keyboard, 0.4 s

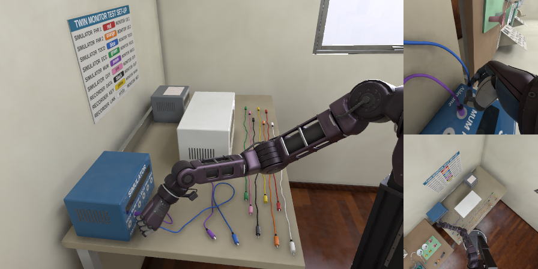R -198 620 566, -71 66 25, -16 19 -97, 4, tips 12 26 91, 15 46 93, 5 39 52, -9 37 46, -18 35 42. Base. Camera 666, -2 49 87, 100 4 0

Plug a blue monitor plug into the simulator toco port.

> a6 r1 w1 q5 l2 x4
